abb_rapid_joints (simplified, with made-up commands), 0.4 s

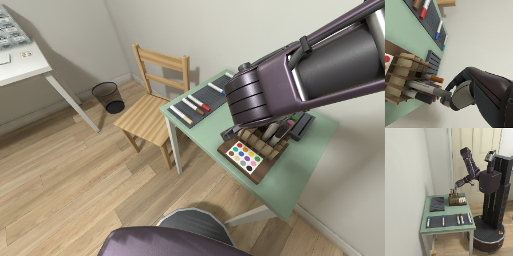R joints 156 10 -130 137 84 -79 77, 399 -117 176, 19 -75 -63, 97 24 0, 4, tips 13 27 104, 13 52 105, 6 37 55, -8 36 48, -18 34 44. Torso joints 496. Base. Camera 122 20 410, 59 17 -79, 28 -96 0
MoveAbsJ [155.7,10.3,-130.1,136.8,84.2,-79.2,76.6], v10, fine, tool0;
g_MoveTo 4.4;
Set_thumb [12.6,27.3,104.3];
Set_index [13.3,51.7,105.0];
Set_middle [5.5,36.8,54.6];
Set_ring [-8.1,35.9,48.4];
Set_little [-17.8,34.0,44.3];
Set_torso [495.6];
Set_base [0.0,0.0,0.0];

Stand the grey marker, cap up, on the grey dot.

MoveAbsJ [154.7,8.8,-131.2,137.7,82.7,-78.5,79.7], v20, fine, tool0;
g_MoveTo 0.0;
Set_thumb [12.8,33.3,102.8];
Set_index [14.1,45.9,103.3];
Set_middle [5.5,37.3,54.4];
Set_ring [-8.1,35.2,47.6];
Set_little [-17.9,34.5,44.0];
Set_base [0.1,0.2,0.0];
